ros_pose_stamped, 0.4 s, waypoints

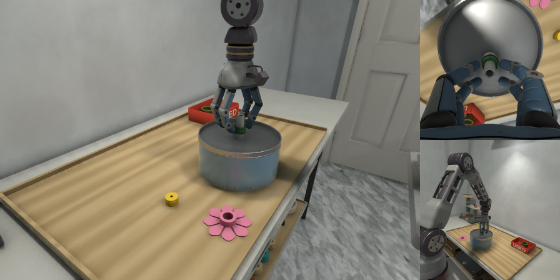R 775 132 131, 0 0 -100, 42 91 -1, 33, tips 18 -24 146, 18 25 146, -18 24 146, -18 -24 146. Base. Camera 509 640 362, 50 -75 -44, -83 -56 1
pose: {position: {x: 0.7746, y: 0.1323, z: 0.1313}, orientation: {x: -0.217, y: -0.976, z: 0.002, w: 0.002}}
gripper: {position: 0.0329}
thumb: {thumb_x: 0.0183, thumb_y: -0.0244, thumb_z: 0.1464}
index: {index_x: 0.0184, index_y: 0.0245, index_z: 0.1463}
middle: {middle_x: -0.0184, middle_y: 0.0241, middle_z: 0.1464}
ring: {ring_x: -0.0184, ring_y: -0.0240, ring_z: 0.1463}
base: {forward: 0.0000, left: 0.0000, turn_left: 0.000}

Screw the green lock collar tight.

pose: {position: {x: 0.7733, y: 0.1484, z: 0.1313}, orientation: {x: 0.253, y: -0.967, z: -0.001, w: 0.003}}
gripper: {position: 0.0332}
thumb: {thumb_x: 0.0183, thumb_y: -0.0243, thumb_z: 0.1464}
index: {index_x: 0.0184, index_y: 0.0244, index_z: 0.1464}
middle: {middle_x: -0.0184, middle_y: 0.0237, middle_z: 0.1466}
ring: {ring_x: -0.0184, ring_y: -0.0237, ring_z: 0.1464}
base: {forward: 0.0004, left: 0.0000, turn_left: 0.000}
